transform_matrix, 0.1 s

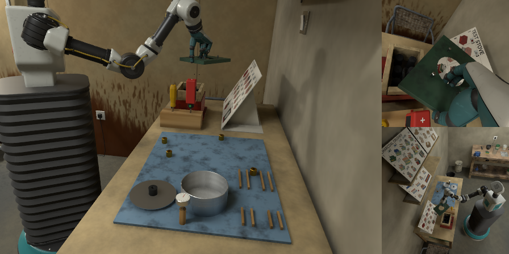R 620 -201 308, -7 2 -100, 87 50 -5, 47, tips 15 14 124, 23 79 125, 7 74 125, -10 43 56, -22 42 51. Base. Camera 150 -1307 505, 35 85 -40, 93 -36 3
matrix: -0.495 0.866 -0.072 0.620 0.867 0.498 0.019 -0.201 0.052 -0.054 -0.997 0.308; gripper: 0.047; thumb: 0.015 0.014 0.124; index: 0.023 0.079 0.125; middle: 0.007 0.074 0.125; ring: -0.010 0.043 0.056; little: -0.022 0.042 0.051
base: 0.000 0.000 0.000

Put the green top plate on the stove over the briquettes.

matrix: -0.632 0.772 -0.067 0.620 0.772 0.635 0.025 -0.179 0.062 -0.036 -0.997 0.292; gripper: 0.033; thumb: 0.019 0.049 0.115; index: 0.022 0.059 0.121; middle: 0.006 0.060 0.120; little: -0.021 0.042 0.051
